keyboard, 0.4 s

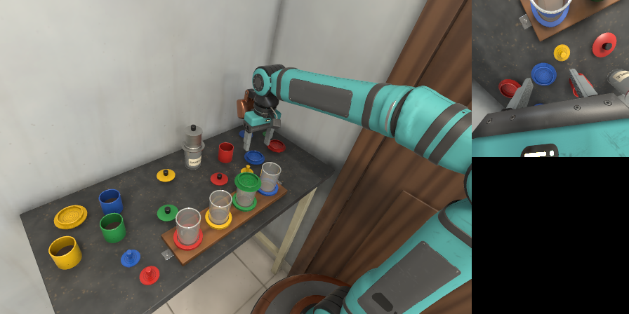R 132 512 702, 0 100 -1, -86 -1 -51, 74. Camera 613, 7 63 77, 99 -12 0

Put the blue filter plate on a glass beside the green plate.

> d4 f38 w19
